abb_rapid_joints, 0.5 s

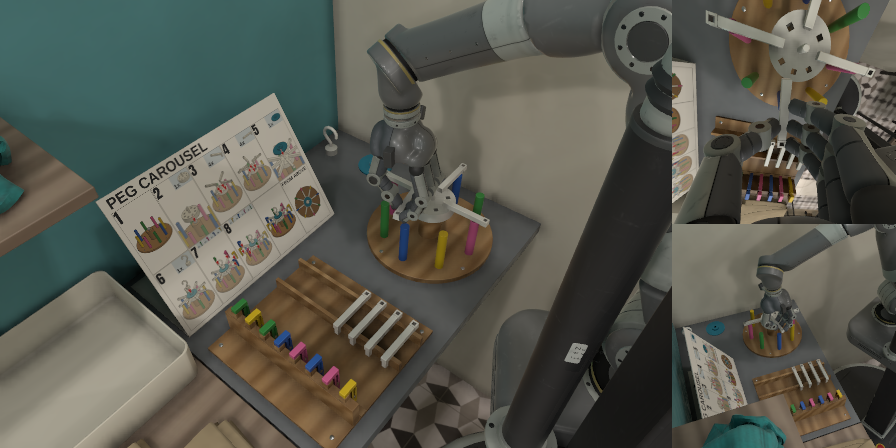R joints -57 15 -4 108 -20 74 136, 343 368 167, -4 -8 -100, -24 -97 9, 6, tips 0 -16 175, 30 13 177, 0 13 178, -30 12 178. Torso joints 678. Base. Camera -388 292 847, 68 20 -71, 24 -97 -4
MoveAbsJ [-56.8,14.7,-4.4,107.8,-20.2,73.7,135.6], vmax, fine, tool0;
g_MoveTo 5.5;
Set_thumb [0.0,-16.2,175.0];
Set_index [30.3,13.5,177.5];
Set_middle [0.0,12.6,177.5];
Set_ring [-30.3,12.1,177.5];
Set_torso [678.2];
Set_base [0.0,0.0,0.0];

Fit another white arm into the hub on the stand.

MoveAbsJ [-57.3,16.7,-6.4,108.5,-19.2,71.6,147.5], vmax, fine, tool0;
g_MoveTo 0.0;
Set_thumb [0.0,13.9,158.6];
Set_index [30.3,-2.0,170.6];
Set_middle [0.0,-3.0,170.8];
Set_ring [-30.3,-3.8,170.7];
Set_base [0.1,0.0,0.0];
